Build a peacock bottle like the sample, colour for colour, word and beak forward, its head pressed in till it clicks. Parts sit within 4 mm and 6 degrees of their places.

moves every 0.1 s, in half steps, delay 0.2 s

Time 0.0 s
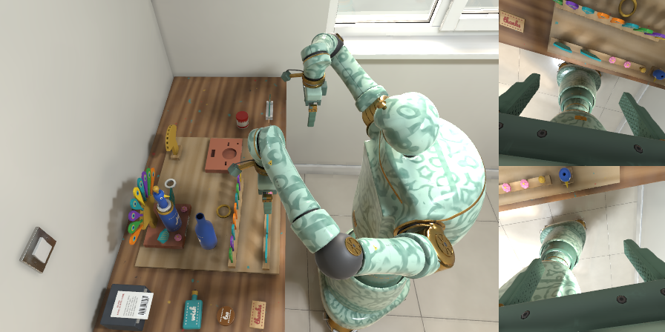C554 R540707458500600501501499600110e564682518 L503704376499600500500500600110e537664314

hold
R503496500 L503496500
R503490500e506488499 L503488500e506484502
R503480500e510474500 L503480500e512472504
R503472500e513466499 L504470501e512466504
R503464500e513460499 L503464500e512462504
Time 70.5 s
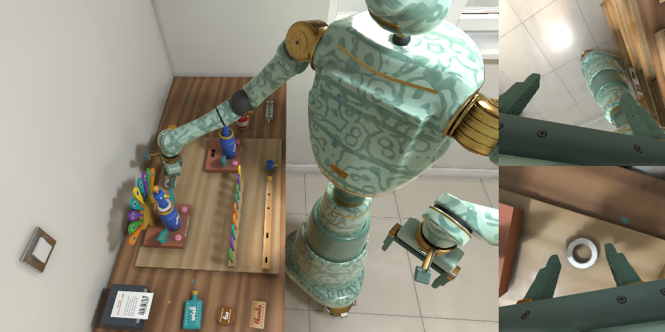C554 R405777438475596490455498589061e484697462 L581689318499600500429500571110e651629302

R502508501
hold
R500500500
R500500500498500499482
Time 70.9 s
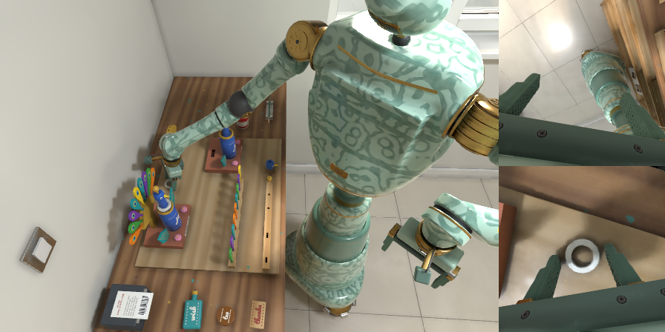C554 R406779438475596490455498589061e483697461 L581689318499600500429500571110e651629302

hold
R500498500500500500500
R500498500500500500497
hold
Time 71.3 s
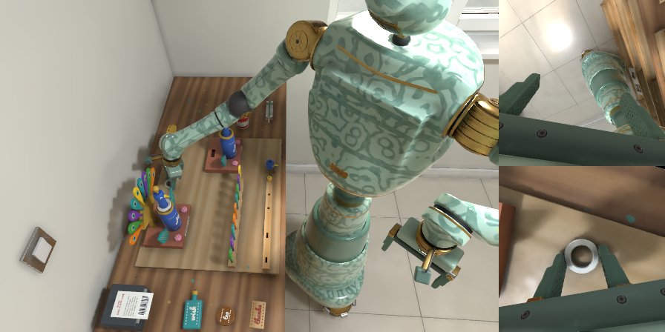C554 R406779438475596489455498589045e483696461 L581689318499600500429500571110e651629302

hold
R500496500
R500478500
R503456502
R521438512500498500500
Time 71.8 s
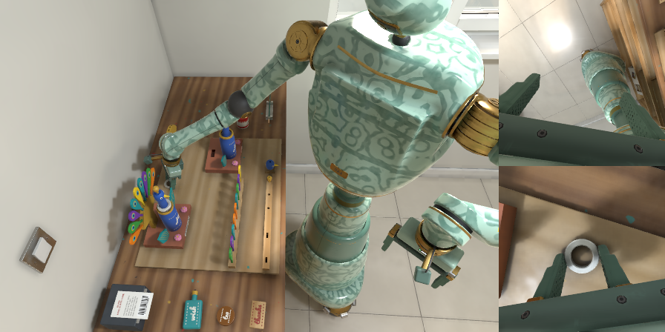C554 R405777438475596489455498589045e483697462 L581689317499600500429500571110e651629302

R540424523500494500500
R558420533500492500500
R566424539500490500500
R569426541500490500500
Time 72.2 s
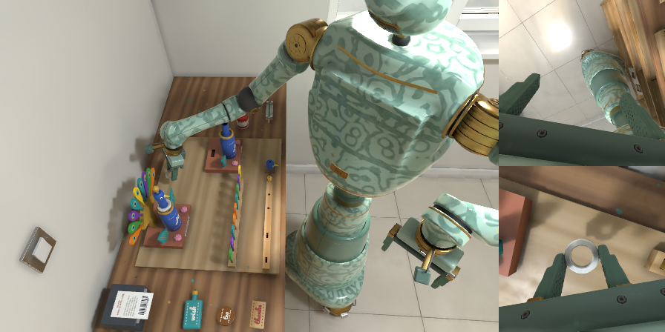C554 R413761442475596488452498588045e494702475 L581689318499600500429500571110e651629302

R572428540501490498500e553502564
R575430540501490498500e554496559
R576434541500490497500e552490561
R580440546500488497500e556484563
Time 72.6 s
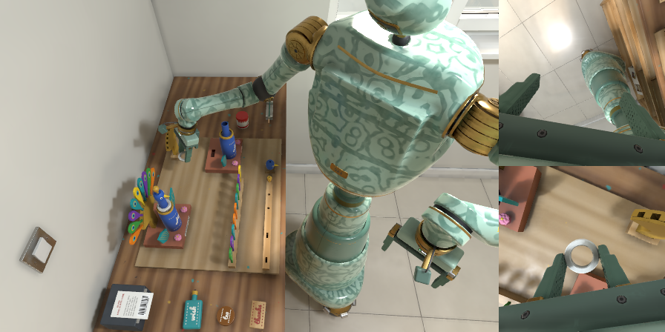C554 R429745450475596487445497584045e506703491 L581689318499600500429500571110e651629302

R582446547501488498500e560480564
R584450547501490498500e565478560
R586452548500490497500e571474555
R586454548500490497500e577470551
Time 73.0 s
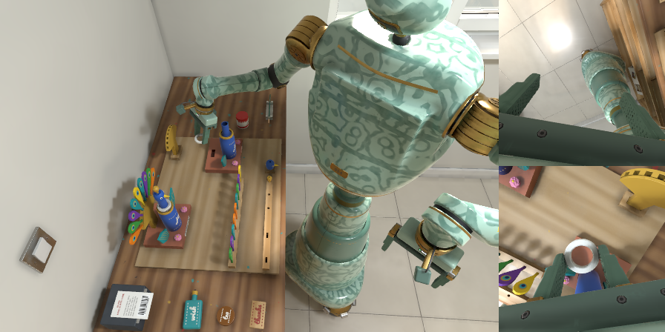C554 R449731461477596484438498578045e520699504 L581689318499600500429500571110e651629302

R581460545501490498500e575470543
R558486533
R531508519500498497500
R511512508
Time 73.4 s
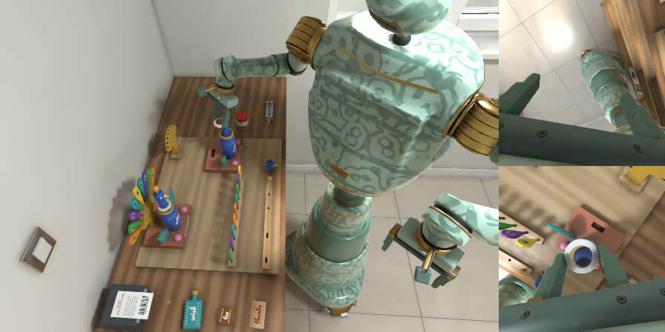C554 R464725470478596483433498575045e535693512 L581689318499600500429500571110e651629302

R503506502
hold
hold
R502506501
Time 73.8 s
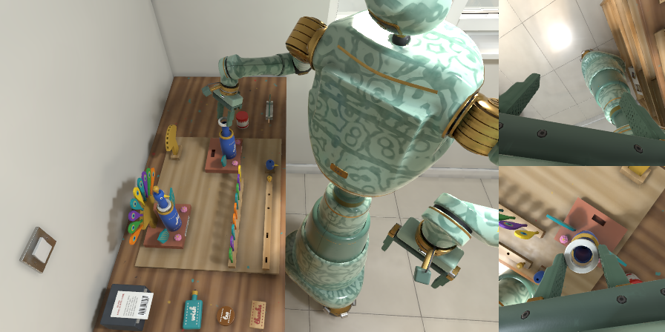C554 R465726470479596483433499574045e538694512 L581689318499600500429500571110e651629302

R502514501501498498500
R500514500
R500512500
hold
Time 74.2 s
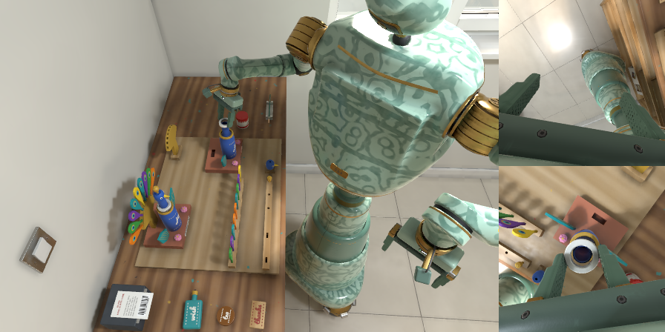C554 R465729470480597483433499574045e538694511 L581689318499600500429500571110e651629302

hold
hold
R500490500
R500482500
